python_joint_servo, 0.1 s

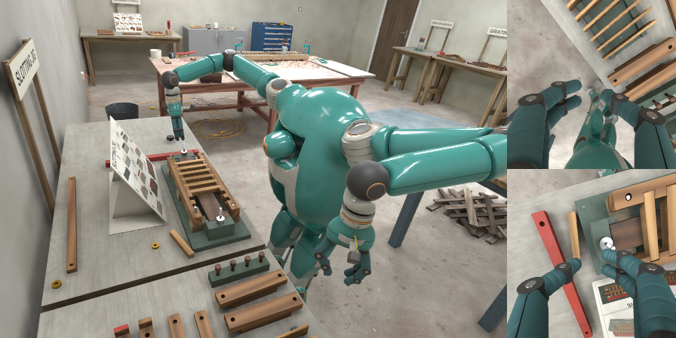R joints 77 97 -76 100 111 -81 -59, 387 -434 149, -10 14 -99, 23 97 11, 25, tips 0 -22 145, 12 21 147, -12 21 146. L joints 77 126 -73 126 -70 79 -23, 259 469 213, 0 0 -100, 76 -65 0, 25, tips 0 22 146, 12 -21 147, -12 -21 146. Torso joints 482. Base. Camera 653 785 721, -40 -76 -51, -90 42 8
right.servo_j([1.340, 1.686, -1.323, 1.741, 1.933, -1.407, -1.025])
right.gripper.move(0.025)
right.move_thumb(0.000, -0.022, 0.145)
right.move_index(0.012, 0.021, 0.147)
right.move_middle(-0.012, 0.021, 0.146)
left.servo_j([1.347, 2.201, -1.275, 2.194, -1.221, 1.373, -0.400])
left.gripper.move(0.025)
left.move_thumb(0.000, 0.022, 0.146)
left.move_index(0.012, -0.021, 0.147)
left.move_middle(-0.012, -0.021, 0.146)
torso.move(0.482)
base.move(0.000, 0.000, 0.000)

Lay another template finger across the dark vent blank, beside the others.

right.servo_j([1.255, 1.650, -1.349, 1.657, 1.921, -1.338, -1.122])
right.move_thumb(0.000, -0.021, 0.145)
right.move_middle(-0.012, 0.020, 0.146)
left.servo_j([1.347, 2.201, -1.276, 2.194, -1.221, 1.374, -0.401])
left.move_thumb(0.000, 0.022, 0.145)
left.move_middle(-0.012, -0.020, 0.146)
